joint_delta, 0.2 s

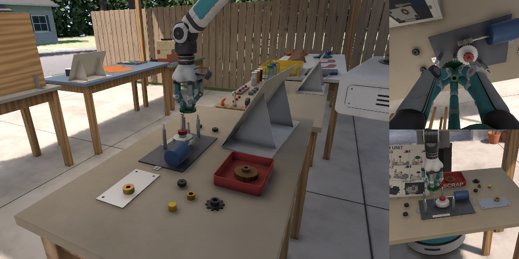R joints -6 51 79 0 50 -30, 690 72 157, 0 0 -100, 81 58 0, 14, tips 0 -15 147, 14 -5 146, 8 13 146, -9 12 147, -14 -4 146. Torso joints 832. Camera 44 775 438, 61 -70 -37, -76 -65 -3

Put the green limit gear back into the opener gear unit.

R499524495502480500486t500514492i483506490m490485489r510483488l517506490
